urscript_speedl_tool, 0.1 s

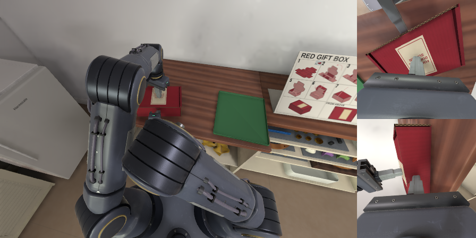R -100 557 424, 0 34 94, 0 94 -34, 0. L -99 520 511, 0 100 2, -86 -1 51, 0. Base. Head 0 55. Camera 1408, 0 82 57, 100 0 0

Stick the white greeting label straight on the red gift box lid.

speedl(in_tool([0.000, 0.000, 0.000, 0.00, 0.00, 0.00]), a=5) # right
rq_move(255) # right
speedl(in_tool([0.107, -0.065, 0.004, 0.00, 0.00, 0.00]), a=5) # left
rq_move(255) # left
set_base([0.000, 0.000, 0.00])
set_head([0.00, 0.00])
